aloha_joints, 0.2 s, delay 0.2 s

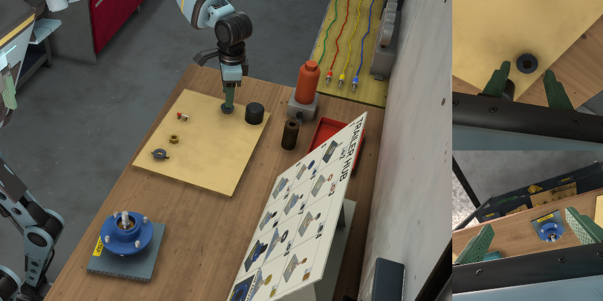R joints 150 43 -79 128 -47 100 -88, 285 -156 331, 0 0 -100, 0 100 0, 110. L joints 126 59 -113 88 96 -77 53, 535 416 63, 1 0 -100, -45 90 0, 52. Torso joints 425. Base. Camera 889 -693 992, -21 68 -70, 93 36 7
[2.206, 1.031, -1.975, 1.529, 1.681, -1.345, 0.927, 0.47, 2.619, 0.743, -1.374, 2.225, -0.825, 1.743, -1.544, 1.00, 0.425, 0.000, 0.000, 0.000]

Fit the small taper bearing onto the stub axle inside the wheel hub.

[2.204, 1.013, -2.033, 1.515, 1.689, -1.280, 0.924, 0.47, 2.627, 0.741, -1.369, 2.221, -0.819, 1.749, -1.543, 1.00, 0.422, 0.000, 0.000, 0.000]
